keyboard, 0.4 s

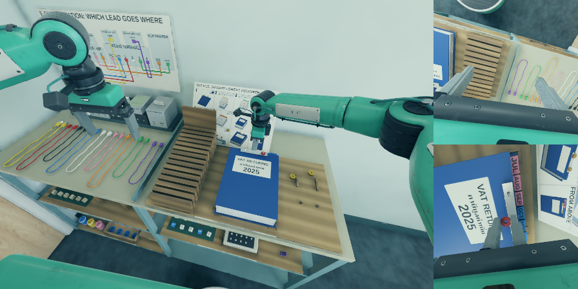R 162 544 543, 0 100 0, 25 0 97, 18. L -260 297 343, 0 100 0, -99 0 16, 110. Base. Camera 676, 0 70 71, 100 0 0

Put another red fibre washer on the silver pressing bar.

R> a16 f16 w15 x18
